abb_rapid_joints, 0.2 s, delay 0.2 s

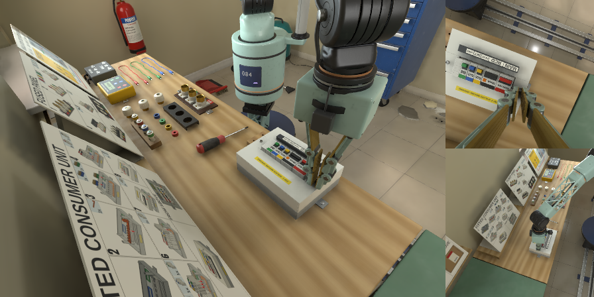R joints -29 51 71 0 58 42, 872 459 93, 1 0 -100, 24 97 0, 7. Torso joints 41. Base. Camera 1275 465 534, -63 -39 -67, -44 89 -10
MoveAbsJ [-28.6,51.1,70.8,0.0,57.7,42.4], vmax, fine, tool0;
g_MoveTo 7.3;
Set_torso [40.7];
Set_base [0.0,0.0,0.0];

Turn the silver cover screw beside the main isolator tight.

MoveAbsJ [-28.7,51.1,70.9,-0.3,58.1,58.4], vmax, fine, tool0;
g_MoveTo 4.9;
